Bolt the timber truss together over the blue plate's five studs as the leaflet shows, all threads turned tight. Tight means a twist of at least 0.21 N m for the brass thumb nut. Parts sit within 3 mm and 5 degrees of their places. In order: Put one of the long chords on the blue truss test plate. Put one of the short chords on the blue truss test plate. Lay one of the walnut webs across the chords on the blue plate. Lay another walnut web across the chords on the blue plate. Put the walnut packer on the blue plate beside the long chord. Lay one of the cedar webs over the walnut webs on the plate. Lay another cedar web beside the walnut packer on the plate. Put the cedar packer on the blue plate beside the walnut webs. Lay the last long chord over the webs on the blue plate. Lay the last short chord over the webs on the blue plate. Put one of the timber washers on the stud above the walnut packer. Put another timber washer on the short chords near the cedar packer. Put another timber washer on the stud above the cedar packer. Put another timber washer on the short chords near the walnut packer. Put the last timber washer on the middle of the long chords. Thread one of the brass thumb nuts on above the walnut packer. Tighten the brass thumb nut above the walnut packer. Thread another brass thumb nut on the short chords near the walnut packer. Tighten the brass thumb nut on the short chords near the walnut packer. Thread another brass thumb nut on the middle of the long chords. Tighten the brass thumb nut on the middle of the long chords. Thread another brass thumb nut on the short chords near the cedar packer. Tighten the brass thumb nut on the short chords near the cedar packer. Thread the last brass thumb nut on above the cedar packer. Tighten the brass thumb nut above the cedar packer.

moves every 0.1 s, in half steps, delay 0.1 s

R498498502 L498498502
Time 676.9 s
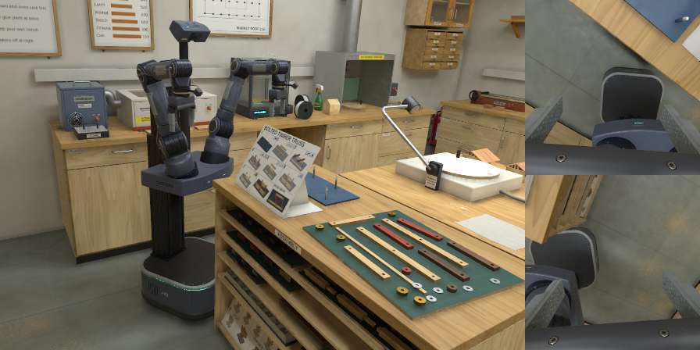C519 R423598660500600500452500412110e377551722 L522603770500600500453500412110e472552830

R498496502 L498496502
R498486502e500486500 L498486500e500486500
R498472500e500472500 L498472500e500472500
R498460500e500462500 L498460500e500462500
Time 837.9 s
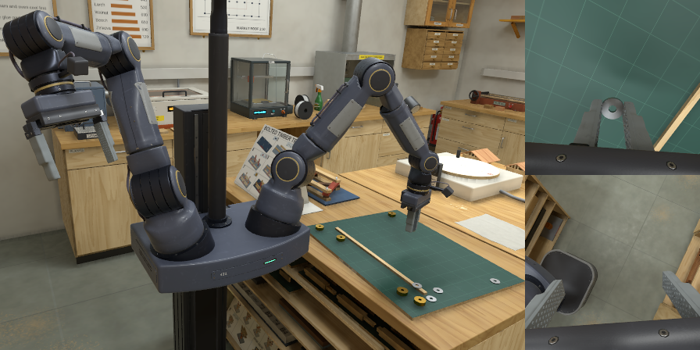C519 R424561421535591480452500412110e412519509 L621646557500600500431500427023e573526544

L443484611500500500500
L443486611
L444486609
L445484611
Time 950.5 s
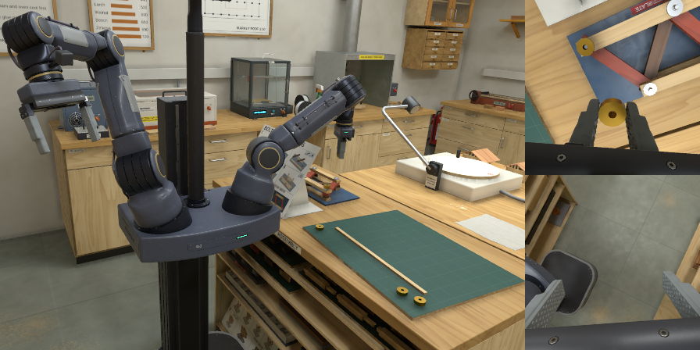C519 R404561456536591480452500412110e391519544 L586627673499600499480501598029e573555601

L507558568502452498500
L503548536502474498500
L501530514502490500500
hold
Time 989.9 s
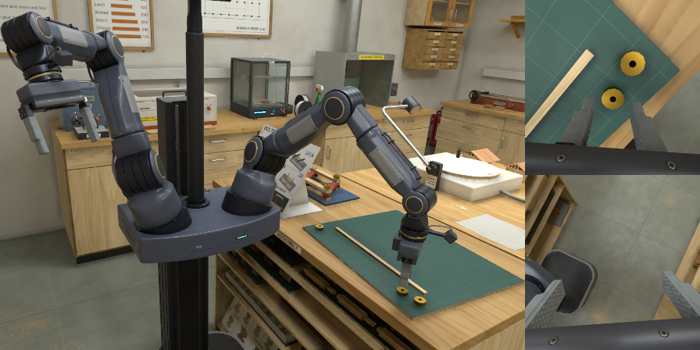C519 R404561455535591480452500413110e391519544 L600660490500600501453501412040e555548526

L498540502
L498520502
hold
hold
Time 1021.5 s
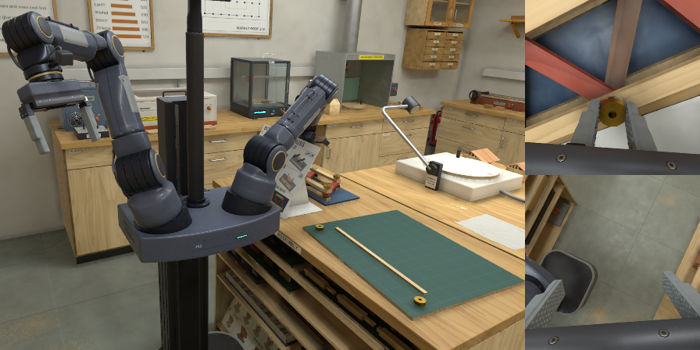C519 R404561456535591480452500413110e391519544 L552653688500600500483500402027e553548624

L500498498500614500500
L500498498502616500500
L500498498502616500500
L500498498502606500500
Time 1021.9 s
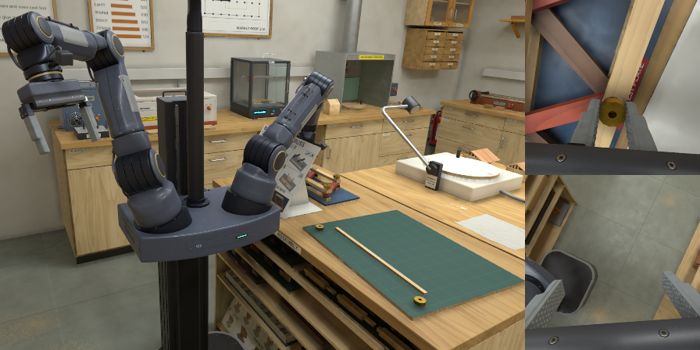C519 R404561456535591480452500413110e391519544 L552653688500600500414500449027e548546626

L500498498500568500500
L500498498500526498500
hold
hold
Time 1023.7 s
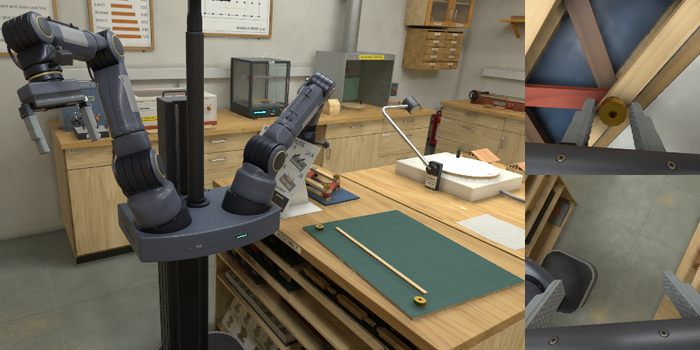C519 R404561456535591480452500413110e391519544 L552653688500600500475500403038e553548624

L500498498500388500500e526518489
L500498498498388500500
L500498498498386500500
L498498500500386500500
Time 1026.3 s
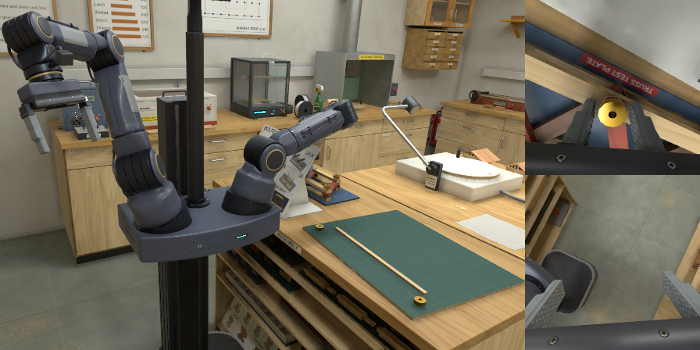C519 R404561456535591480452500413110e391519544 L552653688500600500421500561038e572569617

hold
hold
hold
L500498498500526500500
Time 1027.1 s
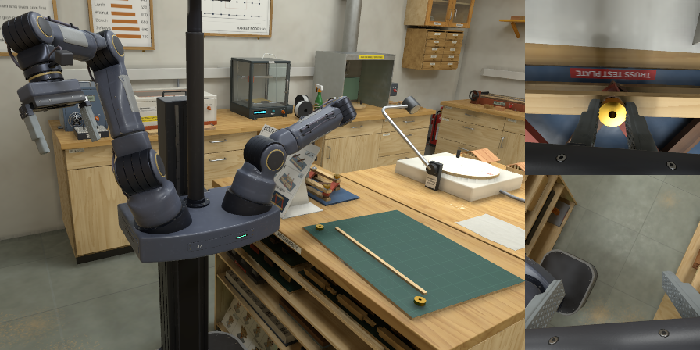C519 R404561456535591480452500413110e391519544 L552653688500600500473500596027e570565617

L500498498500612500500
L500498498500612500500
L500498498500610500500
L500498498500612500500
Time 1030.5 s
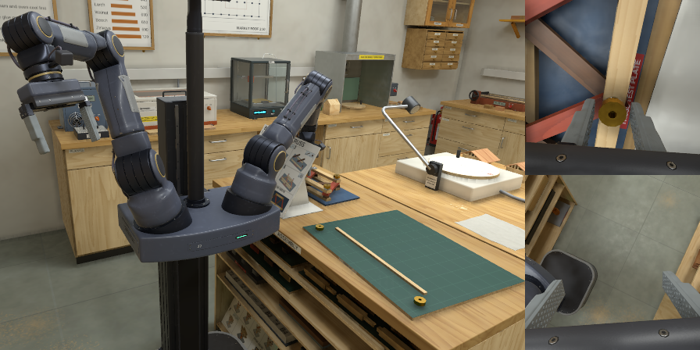C519 R404561456535591480452500413110e391519544 L552653688500600500419500442040e549547626

hold
L500486498
L502464498
L513456475
L532466434500496500500
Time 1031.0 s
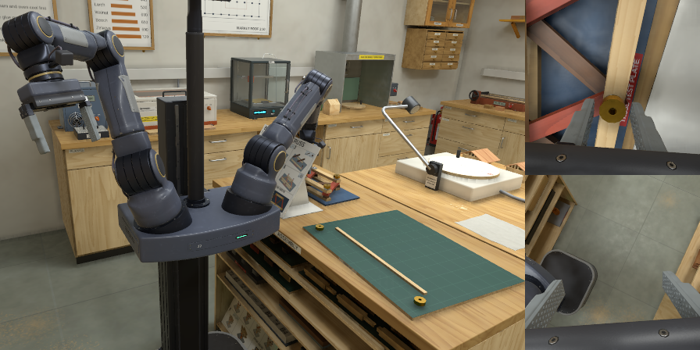C519 R404561456535591480452500413110e391519544 L552648687500600500419500442040e548543622

L548482405500494500500
L558492391500492500500
L559496388500492500500
L557498389500492502500
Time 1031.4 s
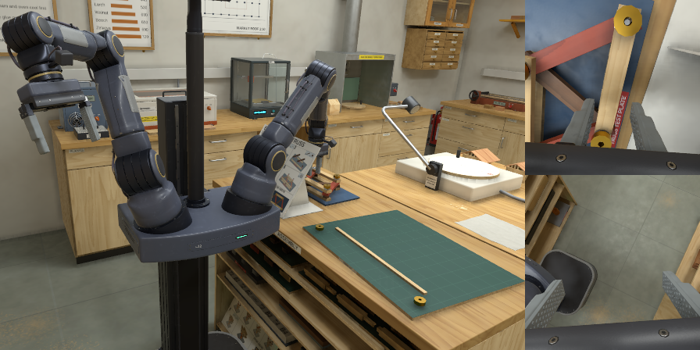C519 R404561456535591480452500413110e391519544 L563645667501600500422501438040e549533608

L557498389500492500500
L559498388498492500500
L559498386498492500500
L558500391500492500500
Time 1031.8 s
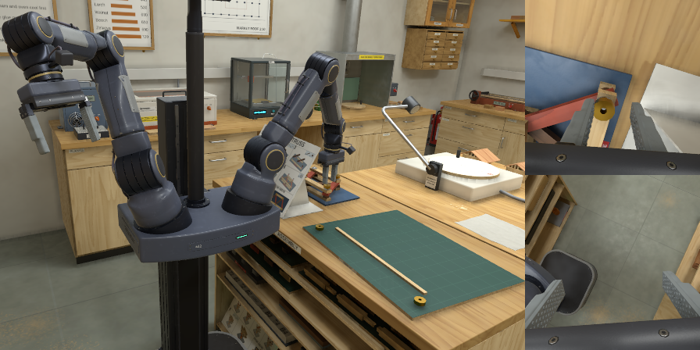C519 R404561456535591480452500413110e391519544 L576645643500600500425500433040e548528597

L558498391500492500500
L558498391500492500500
L557498387498492500500
L556500385498492500500
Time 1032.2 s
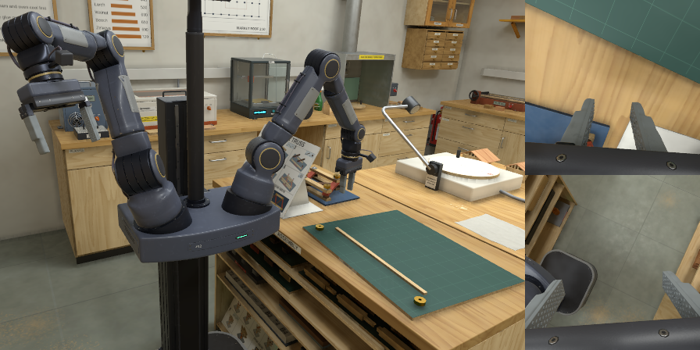C519 R404561456535591480452500413110e391519544 L589645619500600501429501429040e548525590

L550500384500492500500
L542498383500492500500
L533498381498492498500
L524498377498492498500
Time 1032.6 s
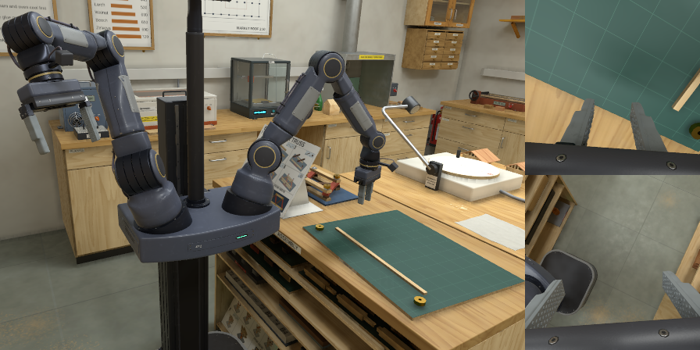C519 R404561456535591480452500413110e391519544 L599645594500600501433500425040e550526583

L516498374500492500500
L509498374500492500500
L505500374500492500500
L504498379500492500500
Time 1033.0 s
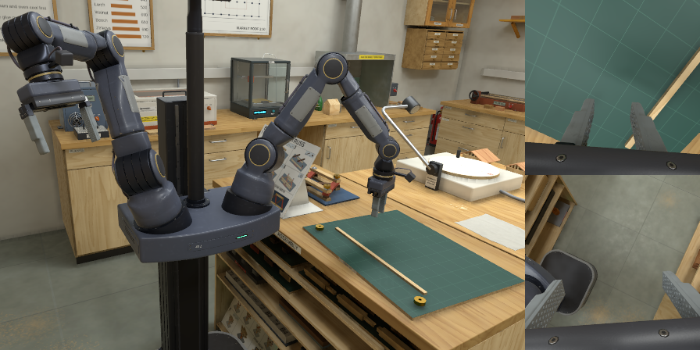C519 R404561455535591480452500413110e391519544 L603645567500600500438500422040e553527575

L503498375498494500500
L505498374498494500500
L506500376500492500500
L505498374500492498500e510522427
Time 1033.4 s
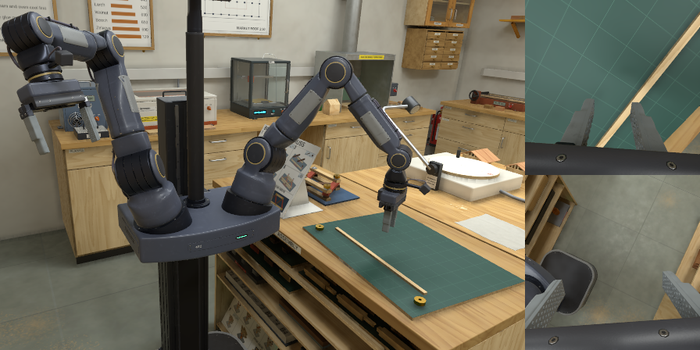C519 R404561455535591480452500413110e391519544 L604644539500600500442500419040e556530562

L504498379498494498500e506524427
L504498377498494500500e508530429
L506498376500492500500
L506498378500492500500
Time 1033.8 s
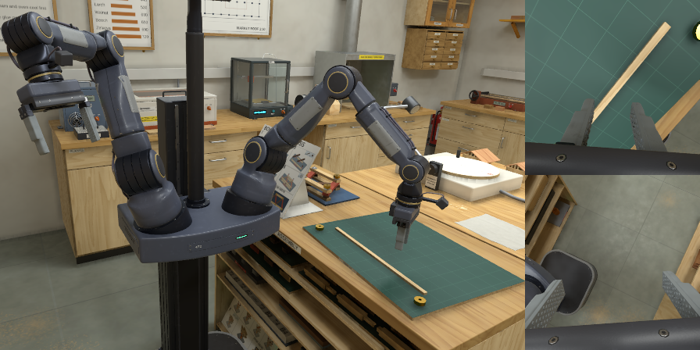C519 R404561455535591480452500413110e391519544 L606644512500600501447500415040e558537546

L505500381498494500500
L503500385498494498500
L503498405
L501498433500496500500
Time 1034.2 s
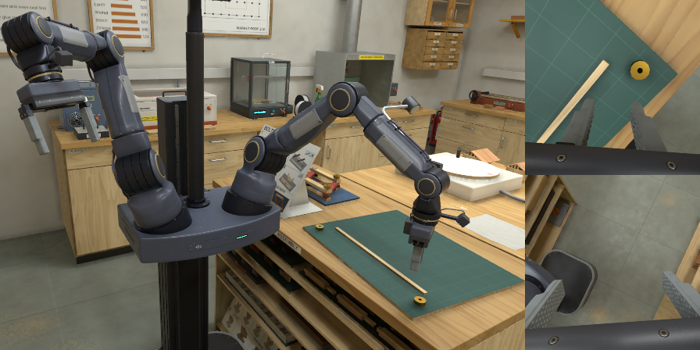C519 R404561455535591480452500413110e391519544 L607644486500600500451500413040e558546531

L501498463
L502498487
L500498500
hold
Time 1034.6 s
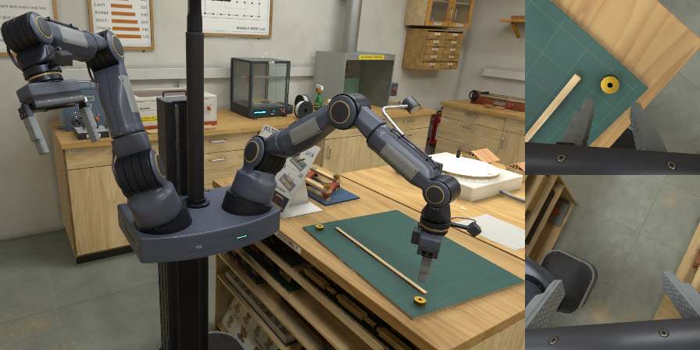C519 R404561455535591480452500413110e391519544 L608644479500600501452501412040e558550528

hold
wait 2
L499498506
hold
hold
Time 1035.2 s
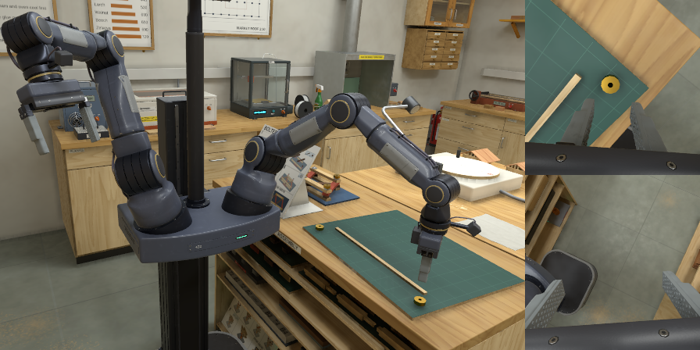C519 R404561455535591480452500413110e391519544 L608644480500600500452500412040e558549529

hold
L500518502
L500538502498500500500
L503556504
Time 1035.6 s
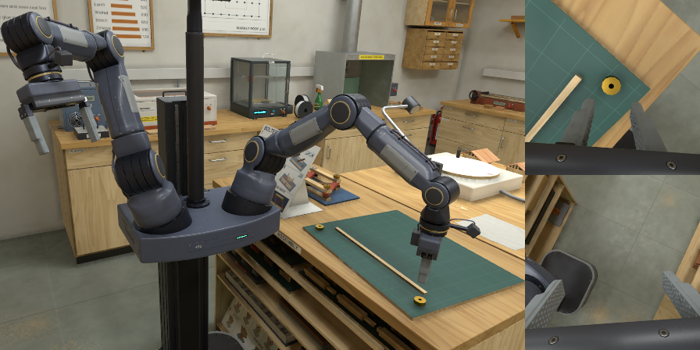C519 R404561455535591480452500413110e391519544 L608648480500600500452500412040e559551528

L503568504
L502562502500498498500
L500552502
L500536502
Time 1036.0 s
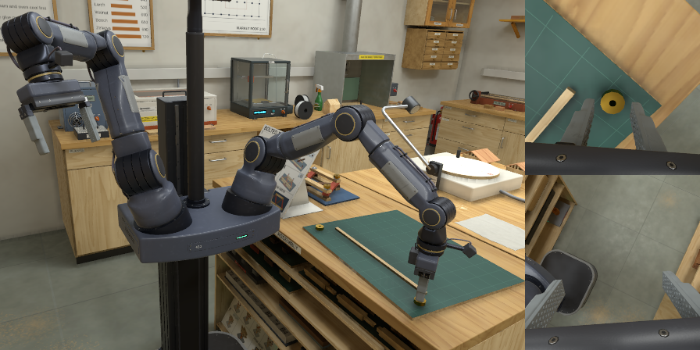C519 R404561455535591480452500413110e391519544 L609662480500600500453500412040e562558525

L498526502
L498514500
hold
hold
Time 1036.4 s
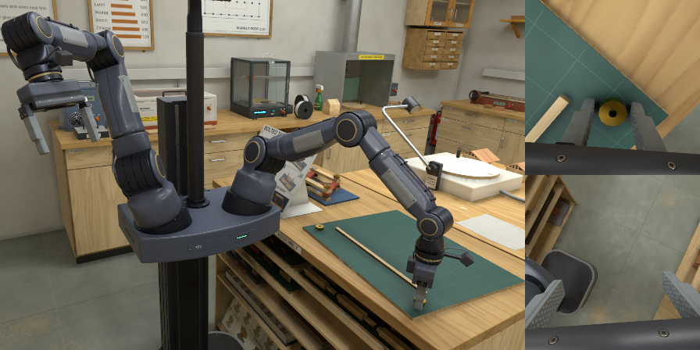C519 R404561455535591480452500413110e391519544 L608666480500600500453500412040e563560524

hold
L500498502500500500477
hold
hold
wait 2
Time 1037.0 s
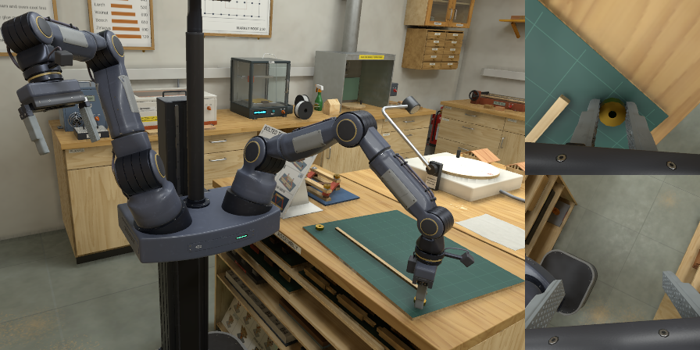C519 R404561455535591480452500413110e391519544 L609666480500600500453500412027e563560524

hold
L498486502
L498462502
L498442519500490500500
L496436550500472500500
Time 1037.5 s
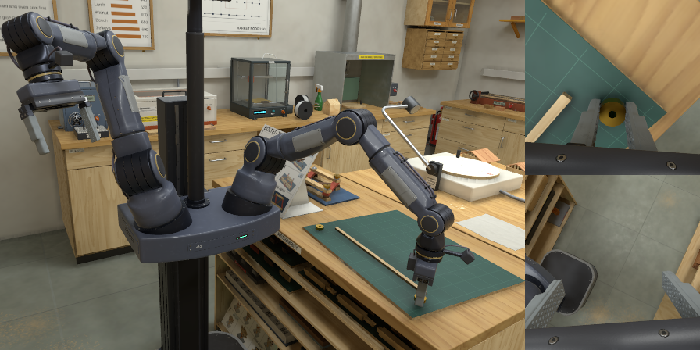C519 R404561455535591480452500413110e391519544 L609661480501600500454500411027e561555526

L494446581500454500500
L491466608500438502500
L490482622500430502500
L490488622500428500500
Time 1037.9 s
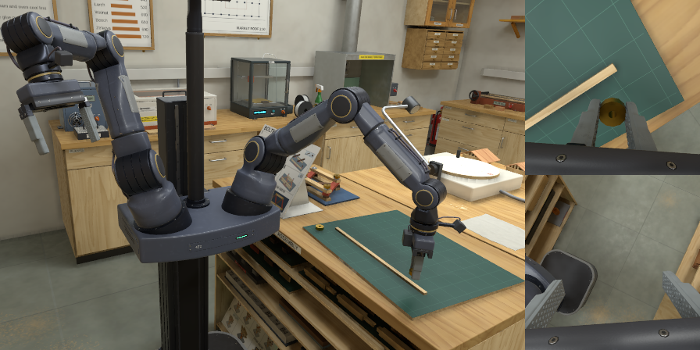C519 R404561455535591480452500413110e391519544 L607651499500600500490500400027e558541537

L490488622500428500500
L490486624500426500500
L490486624500428502500
L489486627500428502500
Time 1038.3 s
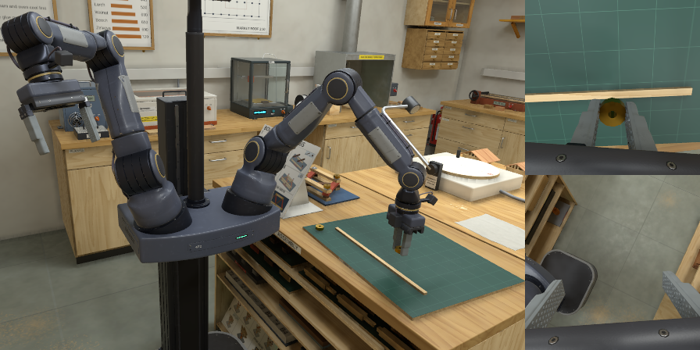C519 R404561455535591480452500413110e391519544 L605649526501600499543499410027e554533548

L489486627500428500500
L490486624502426500500
L489488620502428502500
L489488620500430500500
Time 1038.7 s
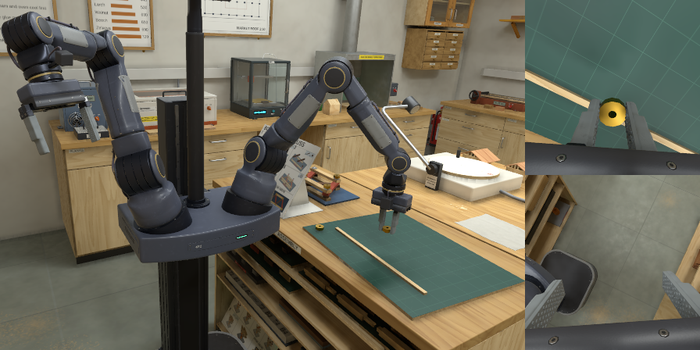C519 R404561455535591480452500413110e391519544 L603646553500600500584500446027e551528558

L492488624500428500500
L492486622500428500500
L490486622500428502500
L488486625500428500500
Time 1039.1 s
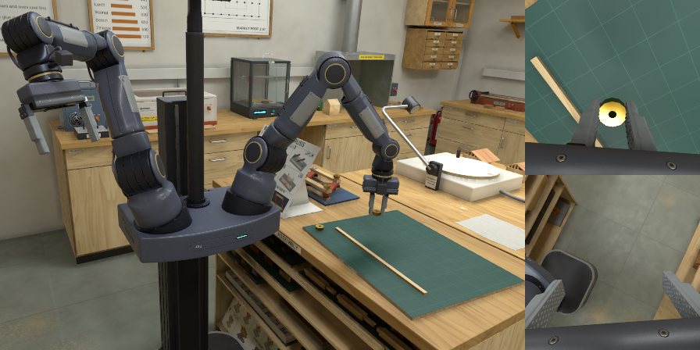C519 R404561455535591480452500413110e391519544 L601644579500600499600500498027e551526566

L490488624502428500500
L489488620502430500500
L490488624500428502500
L490486622500428500500
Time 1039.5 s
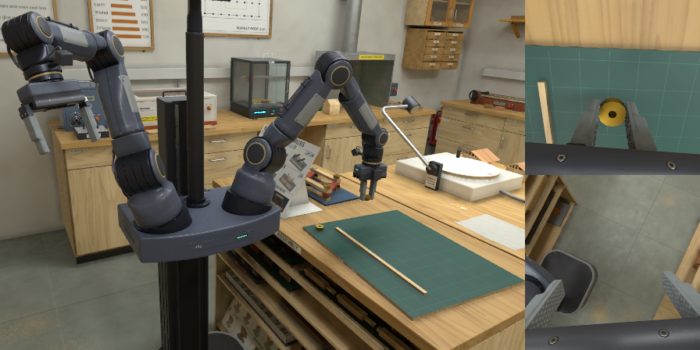C519 R404561455536591480452500413110e391519544 L598641606500600500587500550027e555529572

L490486624500428500500
L490486622500428500500
L490488622500428500500
L490488624502426500500
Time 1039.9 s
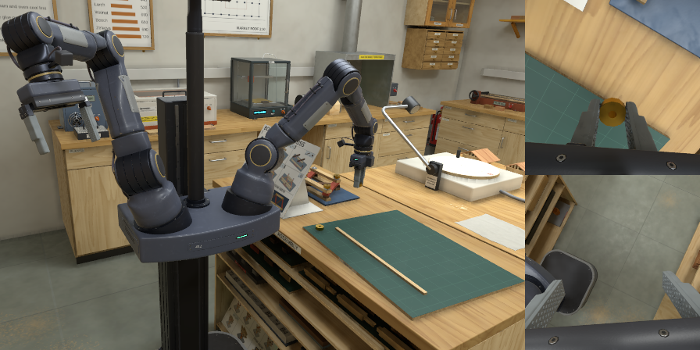C519 R404561456536591480452500412110e391519544 L596638632500600499548501588027e564537579

L490488624502428500500
L489486620500430500500
L489486616500432500500
L489488610502436500500
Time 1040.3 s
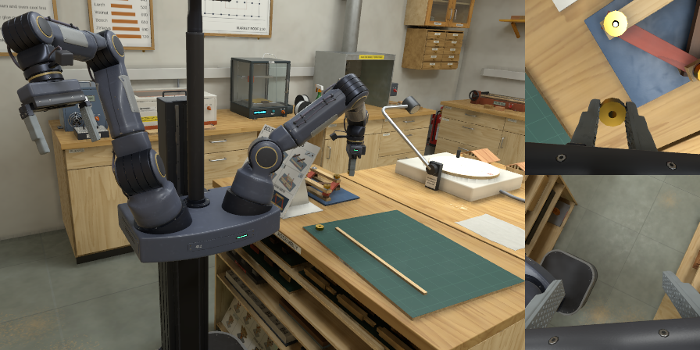C519 R404561456536591480452500412110e391519544 L594636659500600499495501600027e573550593

L491490589502446500500
L493492565500460500500
L495496536500478500500
L498498513
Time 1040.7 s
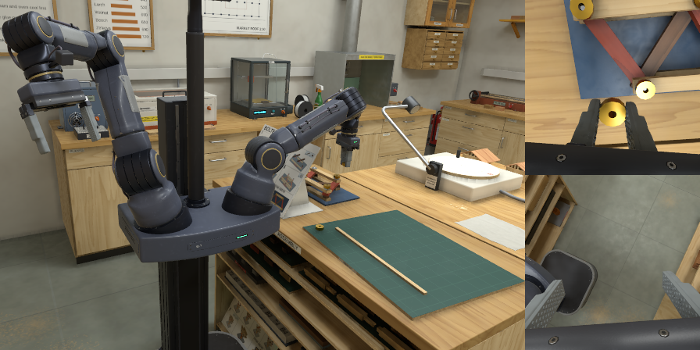C519 R404561456536591480452500412110e391519544 L593634677499600499460501592027e574558604

hold
hold
hold
hold
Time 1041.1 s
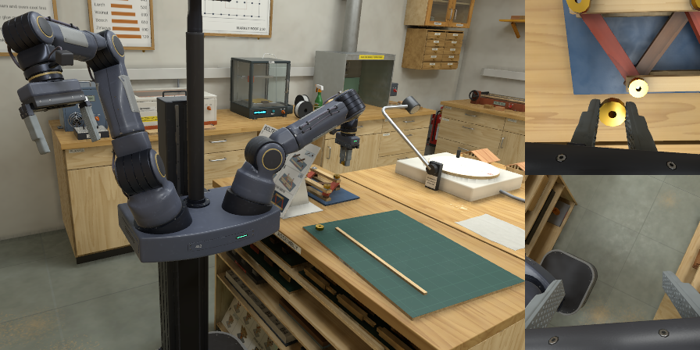C519 R404561456535591480452500413110e391519544 L593634678500600499459500591027e574559604

hold
L497496496
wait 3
B497500500
B487500500
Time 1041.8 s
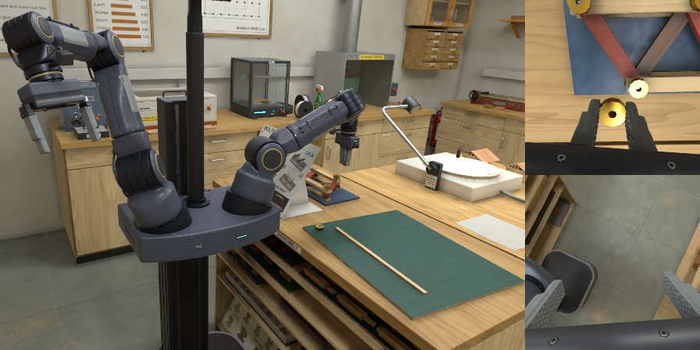C519 R404561456535591480452500413110e391519544 L593634678499600500459500591027e574558604

B472500500
L493498505500498498500 B459500500
B448500500
B442499499
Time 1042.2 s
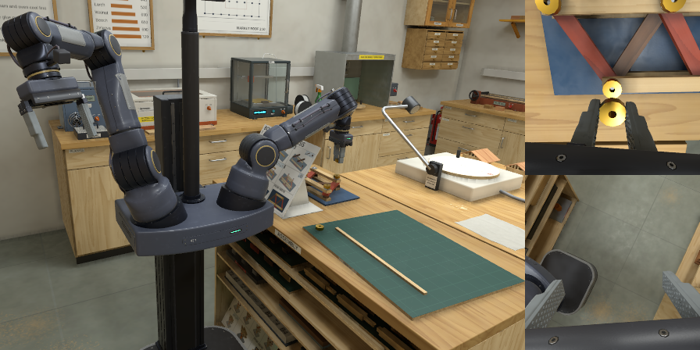C519 R396561470535591480452500413110e383519558 L584634692500600500458500591027e565558618

B439499499
B442500500
B449500500
B457500500
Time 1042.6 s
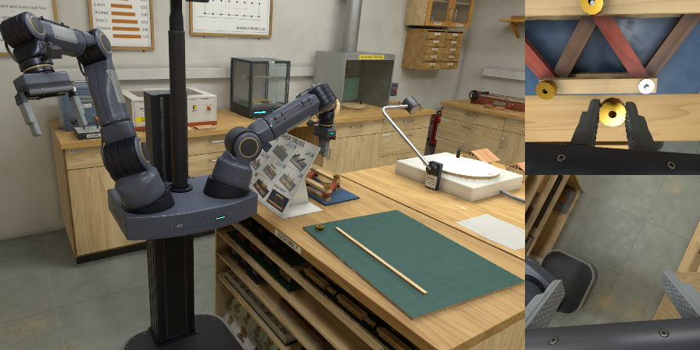C519 R382561492536591480451500413110e370519579 L571634713500600499458501591027e553558639

B469500500
B484500500
L503498493
hold
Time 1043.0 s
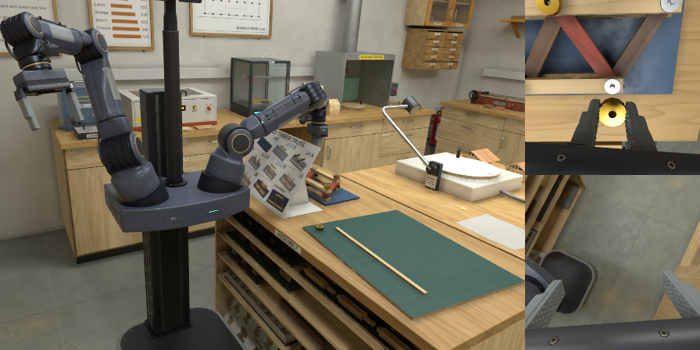C519 R378561499535591480451500413110e366519586 L567634720500600499458501591027e548558646

hold
hold
hold
hold
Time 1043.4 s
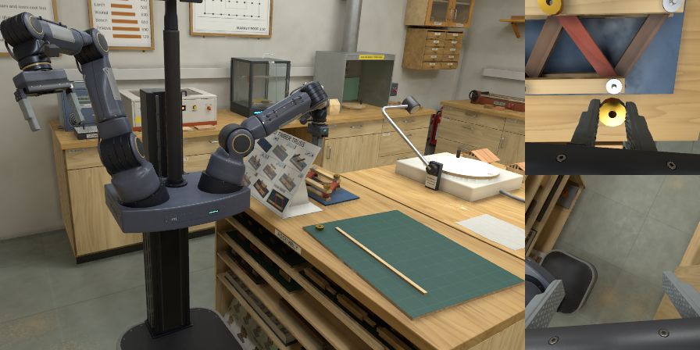C519 R378561498535591480451500413110e366519586 L567634720500600500458500591027e548558646

hold
L498512500
L496526501
L496528501
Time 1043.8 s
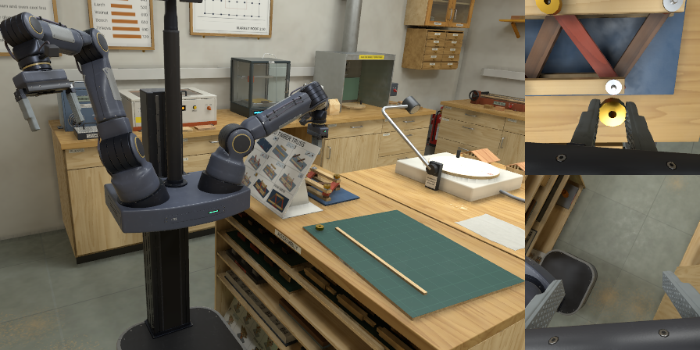C519 R378561498535591480451500413110e366519586 L567637720500600500458500591027e549559647

L498522502
L498512500
hold
hold
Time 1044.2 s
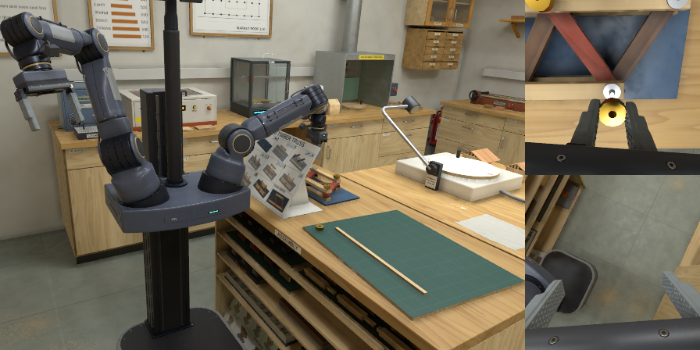C519 R378561498535591480451500413110e366519586 L567641720500600500458500591027e549561647

hold
L500512500
L500528500
L498536498
L498534498
